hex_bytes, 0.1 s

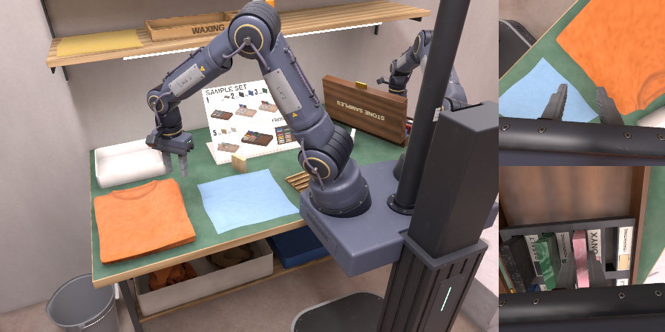R 609 738 1498, 0 100 0, 76 0 66, 14. L -231 582 878, -1 100 0, -91 -1 41, 40. Base. Camera 1614, -2 55 84, 100 4 0

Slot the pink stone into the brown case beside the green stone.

800800800800800800AB9800800800800800800A2C800800800
